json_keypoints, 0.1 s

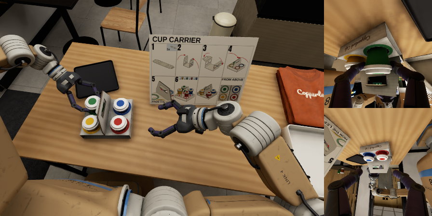R 311 -263 172, 27 76 -59, -94 34 0, 73, tips 0 -45 146, 0 44 146. L 423 5 78, -35 -63 -69, 87 -49 0, 55, tips 0 36 146, 0 -36 147. Base. Camera 66 -264 678, 49 -3 -87, 0 -100 3
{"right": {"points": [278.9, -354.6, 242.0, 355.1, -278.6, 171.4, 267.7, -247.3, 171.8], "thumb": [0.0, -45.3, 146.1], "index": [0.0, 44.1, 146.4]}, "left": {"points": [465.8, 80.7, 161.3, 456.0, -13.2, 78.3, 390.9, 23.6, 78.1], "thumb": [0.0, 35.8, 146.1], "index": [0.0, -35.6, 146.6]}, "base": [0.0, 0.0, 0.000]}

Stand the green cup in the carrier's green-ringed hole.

{"right": {"points": [278.6, -354.7, 242.0, 355.1, -278.8, 171.5, 267.2, -247.4, 171.8], "thumb": [0.0, -46.1, 146.0], "index": [0.0, 44.3, 146.4]}, "left": {"points": [466.3, 80.2, 145.8, 450.3, -10.2, 62.8, 397.8, 19.4, 62.6], "thumb": [0.0, 28.8, 145.2], "index": [0.0, -24.8, 144.7]}, "base": [0.2, 0.1, 0.000]}
